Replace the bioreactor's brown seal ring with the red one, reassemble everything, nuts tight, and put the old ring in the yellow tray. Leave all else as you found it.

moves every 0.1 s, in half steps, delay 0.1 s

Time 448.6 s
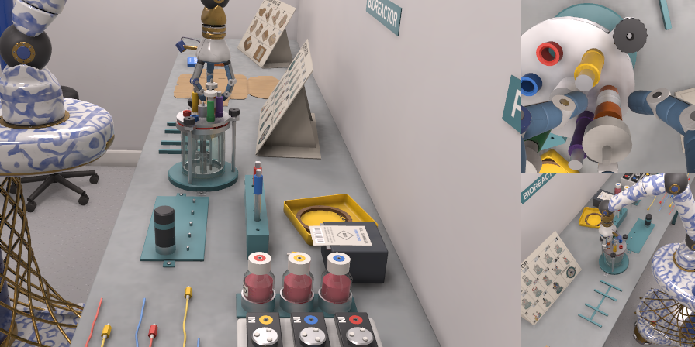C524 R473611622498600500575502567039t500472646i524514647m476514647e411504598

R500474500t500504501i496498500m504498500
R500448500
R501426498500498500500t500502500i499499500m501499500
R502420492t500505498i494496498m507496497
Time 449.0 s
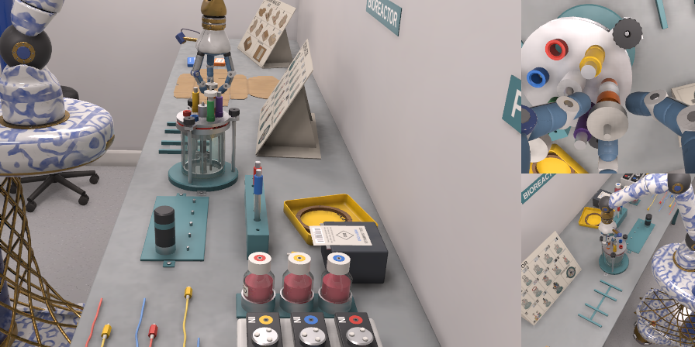C524 R473601622498600500574502567033t500476647i521512647m479512647e407501597

R511434467500494500500t500501500i499499500m501499500
R519456437500490500500
R529478413500486500500t500499501i501501501m498501501
R532494400500484500500
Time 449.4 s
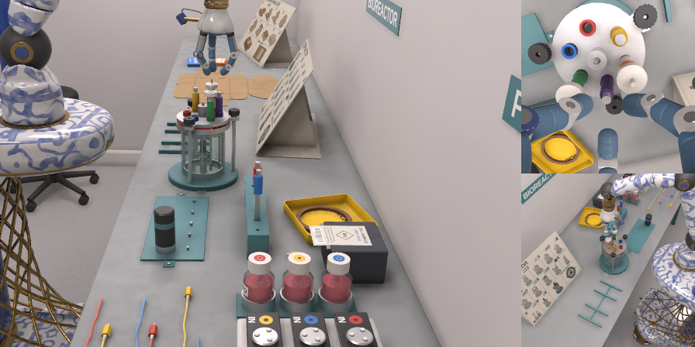C524 R477591610498600500569501572030t500477647i520511646m481511647e404500592

R532506396500484500500
R533510394500486500500
R533514394498486499500
R532516396498484499500
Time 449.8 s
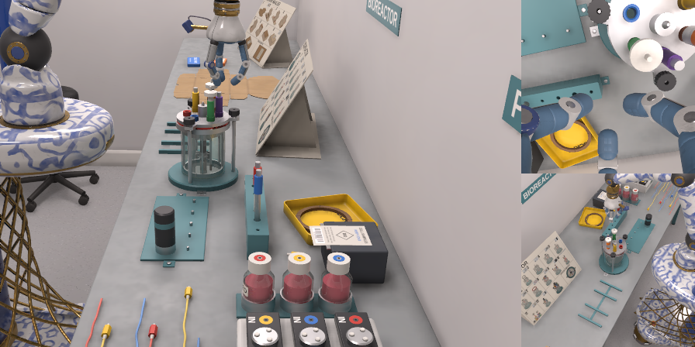C524 R485593588498600500561501579030t500477647i520511647m480511647e409502586

R531518397499484497500
R532520396501486498500
R532520396500486500500
R532522396498486499500
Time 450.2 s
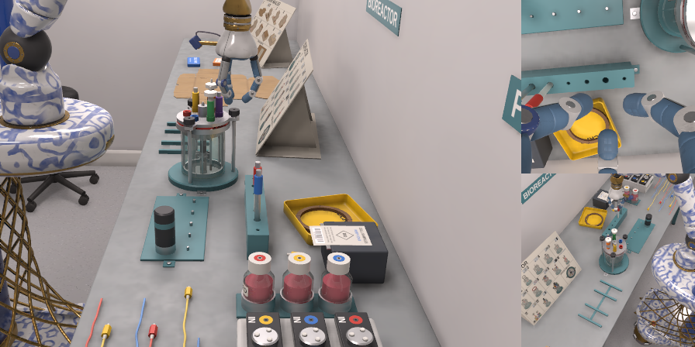C524 R492597565499600500551501586030t500477647i520511647m480511647e417507577

R531522397499486497500
R531524397499484497500
R531528397498484499500
R531534402498486499500e541550455
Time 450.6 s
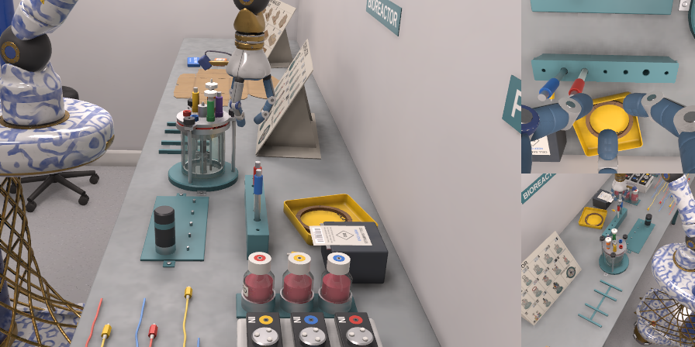C524 R499602543499600500541501591030t500477647i520511647m480511647e425516567

R528546410499486497500e538554455
R525558424499486497500
R515574451499490497500
R508584479498494499500
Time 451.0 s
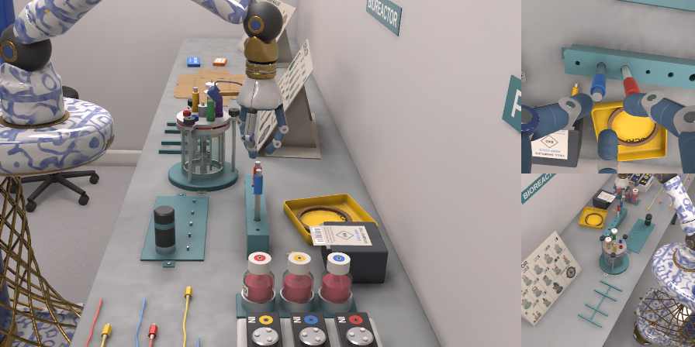C524 R504614527500600500533500595030t500477647i520511647m480511647e433528558

R501572498498496499500
R499550502
R499524502
R500508500
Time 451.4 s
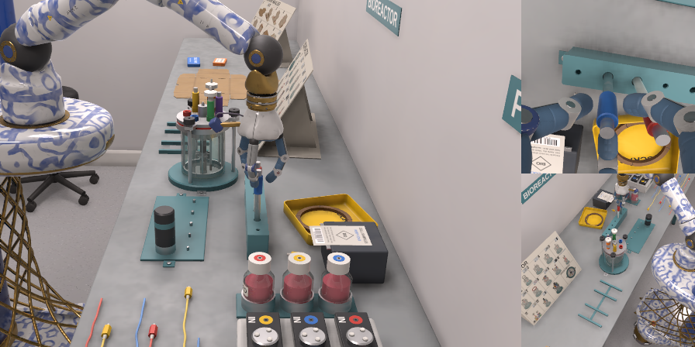C524 R504626527500600500531500595030t500477647i520511647m480511647e435532556

hold
hold
Rt500503500i497499500m503499500
Rt500506500i495497500m504498500
Rm504498500
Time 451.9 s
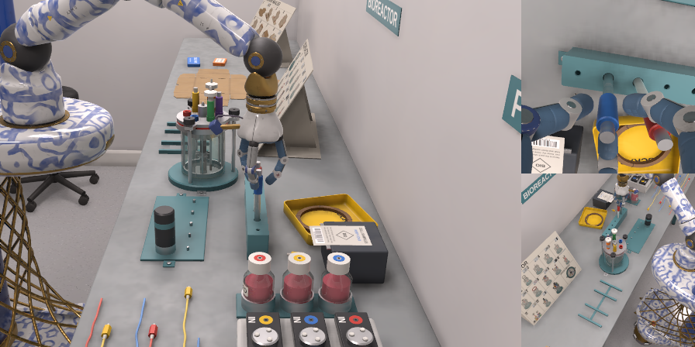C524 R505626527500600499531500595026t500479647i518511647m482511647e435532556

Rt500506500i495497500m504497500
Rt500506500i495497500m504497500
Rt500506500i495497500m505497500
Ri495497500m505498500
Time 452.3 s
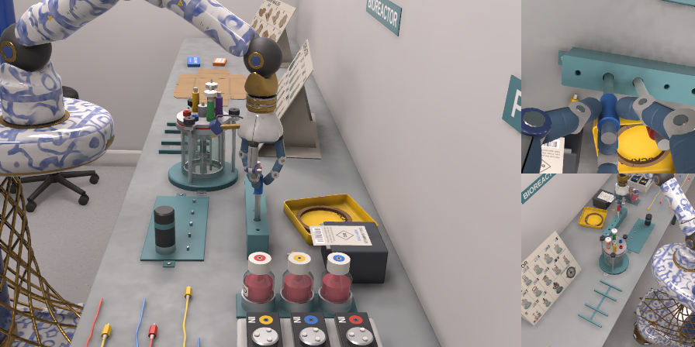C524 R505626527500600499531500595015t500486647i513508647m486508647e435532556

Rt500506497i492495496m508496496
Rt500512493i485491490m515491490
Rt500517490i479488485m521488486
Rt500516491m520489487
hold
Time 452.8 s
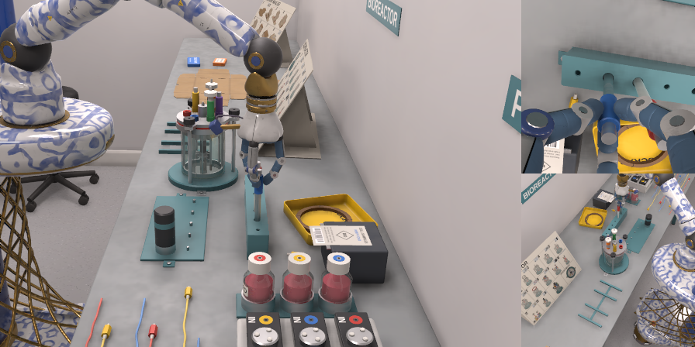C524 R505626527500600499531500595012t500487646i512507647m487507646e435532556

hold
R500474500i481488487
R500448500
R499418502500502500500
